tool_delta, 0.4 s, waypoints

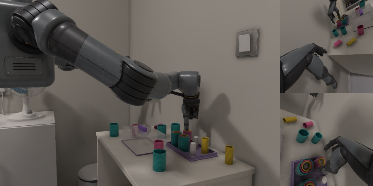R 207 230 909, 1 100 0, 32 0 95, 42, tips 17 6 124, 27 84 126, 6 45 71, -13 41 63. L -5 169 1294, -1 100 0, -86 -1 51, 96, tips 17 13 122, 29 -106 123, 6 -107 125, -18 -107 121. Camera 319, 0 10 99, 100 -1 0

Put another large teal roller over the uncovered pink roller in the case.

R557587488490479455499t500501500i500501500m500499504r500499504 L500500500
